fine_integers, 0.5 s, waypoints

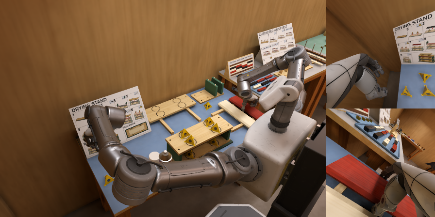R 417 -558 31, 0 0 -100, -20 -98 0, 85, tips 10 0 134, 26 101 135, 7 102 135, -11 43 72. L 598 470 283, 0 0 -100, -88 -48 0, 39, tips 14 -23 134, 26 -78 135, 7 -79 135, -10 -43 71. Base. Camera -141 785 1085, 57 -54 -62, -70 -72 -1
41659,-55836,3117,31235,-3161,-10,8492,1039,34,13362,2563,10134,13526,657,10158,13528,-1092,4335,7174,59827,46970,28309,26989,-15983,21,3908,1408,-2310,13384,2599,-7823,13542,696,-7854,13533,-1037,-4344,7119,0,0,0

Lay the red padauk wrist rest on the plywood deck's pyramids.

41657,-55828,3114,31237,-3157,-12,6392,1225,3000,13206,2479,8444,13513,641,8586,13386,-1092,4335,6874,59838,46980,28290,26987,-15980,22,3893,1422,-2310,13386,2598,-7827,13540,693,-7817,13533,-1036,-4343,7128,3,1,4
